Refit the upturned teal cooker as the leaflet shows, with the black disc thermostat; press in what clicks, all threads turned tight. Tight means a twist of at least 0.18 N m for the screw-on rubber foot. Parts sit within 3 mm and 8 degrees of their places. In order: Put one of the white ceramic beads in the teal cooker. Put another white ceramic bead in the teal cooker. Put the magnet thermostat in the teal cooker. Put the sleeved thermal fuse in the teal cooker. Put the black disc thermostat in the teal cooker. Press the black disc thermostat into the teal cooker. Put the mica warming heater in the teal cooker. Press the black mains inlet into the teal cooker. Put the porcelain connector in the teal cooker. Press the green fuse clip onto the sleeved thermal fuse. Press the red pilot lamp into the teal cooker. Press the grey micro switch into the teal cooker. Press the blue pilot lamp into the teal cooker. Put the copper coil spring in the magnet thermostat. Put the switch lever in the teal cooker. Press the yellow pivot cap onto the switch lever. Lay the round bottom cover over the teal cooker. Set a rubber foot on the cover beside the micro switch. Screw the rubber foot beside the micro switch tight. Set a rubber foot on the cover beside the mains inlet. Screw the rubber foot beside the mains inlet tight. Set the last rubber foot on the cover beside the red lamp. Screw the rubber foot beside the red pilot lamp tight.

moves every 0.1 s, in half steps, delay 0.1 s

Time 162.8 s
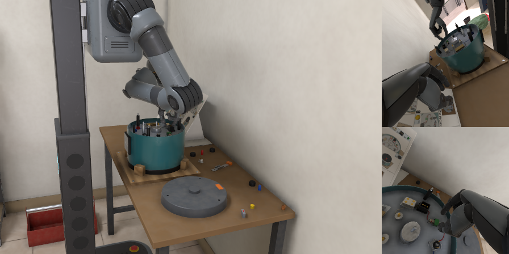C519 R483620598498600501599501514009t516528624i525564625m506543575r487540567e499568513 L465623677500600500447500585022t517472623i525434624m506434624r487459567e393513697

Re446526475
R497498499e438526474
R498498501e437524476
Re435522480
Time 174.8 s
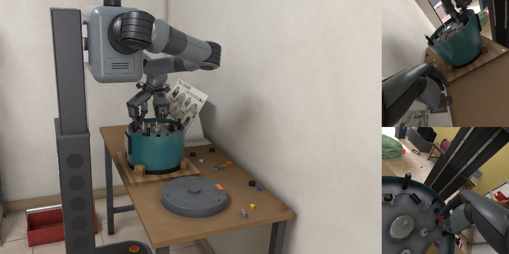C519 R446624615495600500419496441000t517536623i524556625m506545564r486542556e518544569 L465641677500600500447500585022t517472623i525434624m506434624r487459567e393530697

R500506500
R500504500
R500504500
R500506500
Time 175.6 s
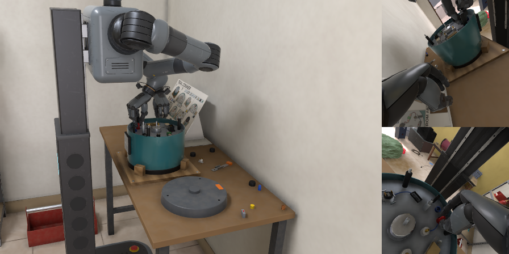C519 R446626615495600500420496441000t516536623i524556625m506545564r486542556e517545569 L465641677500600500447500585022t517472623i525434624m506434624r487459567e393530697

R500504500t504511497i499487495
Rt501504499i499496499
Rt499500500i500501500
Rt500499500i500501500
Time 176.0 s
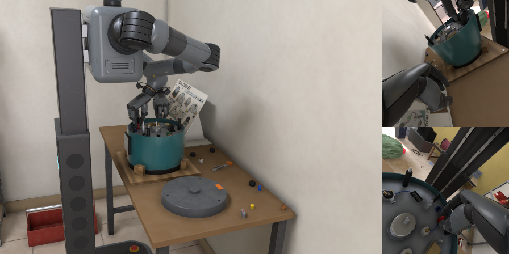C519 R446627615495600500419496441000t516535624i524557626m506545564r486542556e517546569 L465641677500600500447500585022t517472623i525434624m506434624r487459567e393530697

Rt500498500i500501500
Rt500498500i500502500
Rt501495499i501505499m500500502r500499502
Rt501496500m500499506r500499505
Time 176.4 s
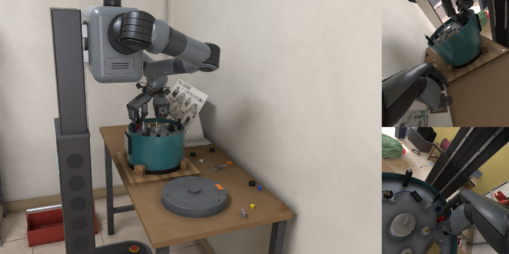C519 R446627615495600500419496441003t516533624i525559626m506545564r486542557e517546569 L465641677500600500447500585022t517472623i525434624m506434624r487459567e393530697

Rt501498500i500503500m500500506r500499504
Rm500500506r500499507
R502498499m500500505r500499506
R500484500i500499500m500500504
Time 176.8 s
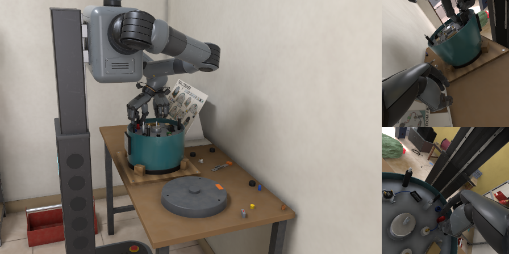C519 R446626615495600500419496441008t517530623i525563625m506544571r487541563e517546569 L465641677500600500447500585022t517472623i525434624m506434624r487459567e393530697

R499468498t500503500i499496500m500500503r500500502
R498464497501500497500t500505500i499494500
R496468498503500493500i499494500
R497482499t500504500i499493499
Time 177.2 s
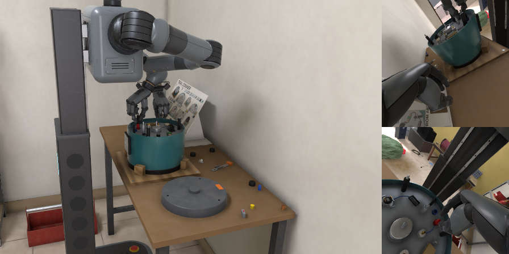C519 R446620615497600501419498441002t517533623i525559625m506544575r487540567e518543569 L465641677500600500447500585022t517472623i525434624m506434624r487459567e393530697

Rt500504500i499493499
Rt500504500
Rt500504500i500497500
R499500498t500504500
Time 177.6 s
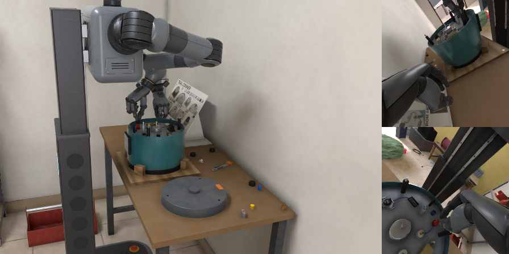C519 R446619615498600501419499441000t517538624i524552625m506544575r487540567e519541569 L465641677500600500447500585022t517472623i525434624m506434624r487459567e393530697

hold
Rt501504498i500495498m500500499r500500499
Rt501508497i499490496m500500497r500500497
R503514498t501507498i499492497
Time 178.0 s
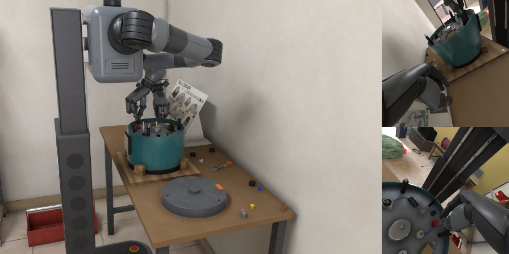C519 R445619615498600501419499441000t516540623i524550624m506544574r487540565e519542569 L465641677500600500447500585022t517472623i525434624m506434624r487459567e393530697

R506542494t501503499i500496499m500500497r500500497e493512504
R505548492499498498500t501503499m500500497r500500497
R501524494m500500497
R499510498t502505499i500493497r500501499
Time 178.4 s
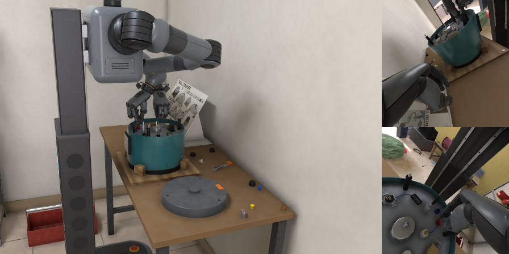C519 R446624614498600501420500440000t515540623i524550625m506544570r487540562e518543570 L465641677500600500447500585022t517472623i525434624m506434624r487459567e393530697

R498496504r500501499
R499488506t502504499i500495498r500501500
R498490504t501499500i500503500m500500502r500499502
Rt501492500i501510500m500500505r500499505
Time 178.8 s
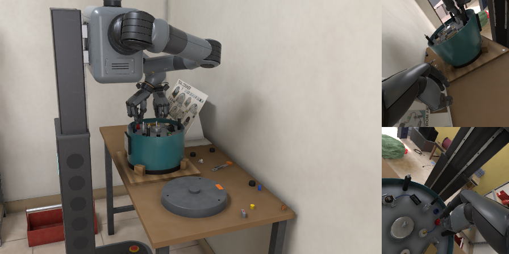C519 R446622615499600501420499440000t516540623i524550625m506544569r487541562e518542570 L465641677500600500447500585022t517472623i525434624m506434624r487459567e393530697

Rt501491500i501512500m500500505r500499505
R502504499m500500504
R503512501
R501516502
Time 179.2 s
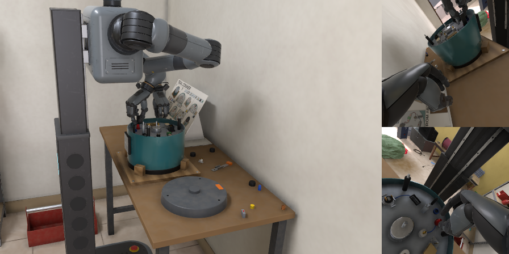C519 R446623615499600501420499440005t517531623i525562625m506544575r487540566e518543570 L465641677500600500447500585022t517472623i525434624m506434624r487459567e393530697

R501516502
R500514500
R500510500
R500506500
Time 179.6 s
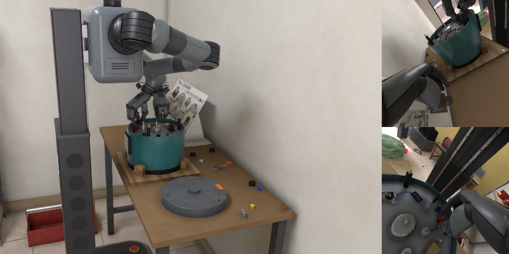C519 R446626615499600501420499440006t517531623i525562625m506544575r487540566e517545571 L465641677500600500447500585022t517472623i525434624m506434624r487459567e393530697

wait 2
Rt500501500i500498500
Rt500504500i500496500
hold
Ri500496500
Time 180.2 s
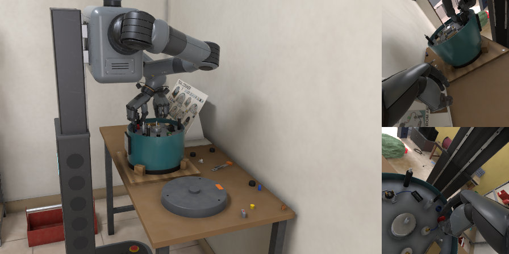C519 R446627615498600501420499440002t517533623i525560625m506544575r487540566e517545570 L465641677500600500447500585022t517472623i525434624m506434624r487459567e393530697

Rt500503500i500496500
Rt500501500i500498500
Rt501505499i500495498m500500498r500500499
Rt501509497i499491496m500500497r500500497
Rt501510497i499491496m500500497
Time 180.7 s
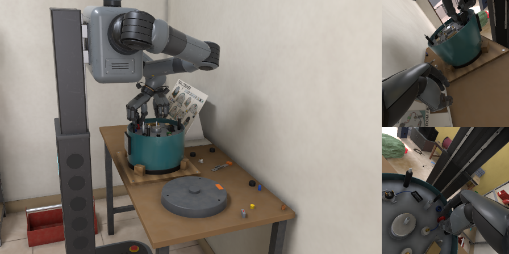C519 R446627615498600501420499440000t517534623i524558625m506544574r487540566e517545570 L465641677500600500447500585022t517472623i525434624m506434624r487459567e393530697

R500498500t501510497i499490496m500500497r500500497
R499494498m500500497r500500497
Rm500500497r500500497
Rt502510497m500500497r500500497
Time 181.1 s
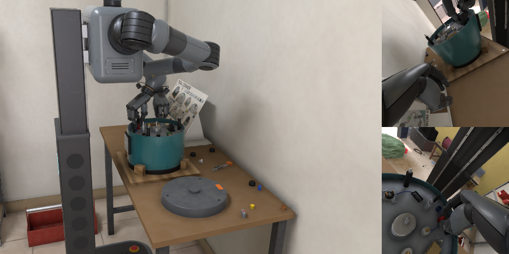C519 R446626615499600501420499440000t516535623i524557624m506544570r487540562e517545570 L465641677500600500447500585022t517472623i525434624m506434624r487459567e393530697

hold
Rm500500497r500501497
R500496500t502508498i500492498m500500498r500500498
Rt501503499i500497499m500500501r500500501
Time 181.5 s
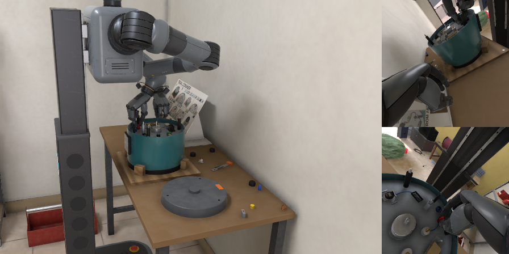C519 R446626615499600501420499440000t516535623i524557624m506544567r487541558e517545570 L465641677500600500447500585022t517472623i525434624m506434624r487459567e393530697

Rt500499500i500501500
Rt500499500
Rt500498500i500502500
Rt500498500i500502500
